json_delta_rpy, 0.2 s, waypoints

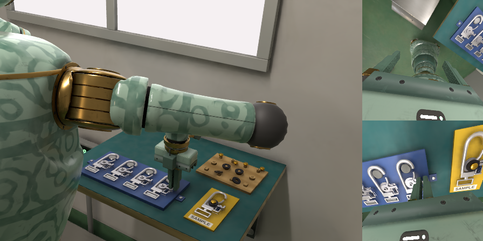R 345 -335 33, 0 0 -100, -29 -96 0, 5. L 318 99 199, 0 0 -100, 1 -100 0, 110. Camera -477 -493 629, 89 16 -42, 21 -98 6

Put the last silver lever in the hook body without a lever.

{"right": {"position": {"x": 0.0, "y": -0.2, "z": -0.1}, "rotation": {"roll": -0.2, "pitch": -0.2, "yaw": 0.2}, "grip": 0.07}, "left": {"position": {"x": 0.2, "y": 0.1, "z": -0.1}, "rotation": {"roll": 0.0, "pitch": -0.1, "yaw": -0.3}}}
